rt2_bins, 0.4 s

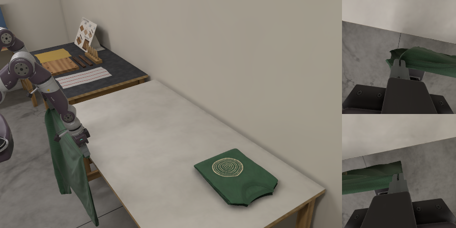R 416 -297 213, 15 -4 -99, -1 -100 4, 3. L 414 289 208, 14 3 -99, 0 -100 -3, 2. Base. Camera 108 -1618 1137, 44 75 -50, 84 -54 -6

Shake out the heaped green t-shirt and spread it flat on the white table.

0 138 128 81 128 131 128 249 137 128 81 127 131 128 255 128 128 128
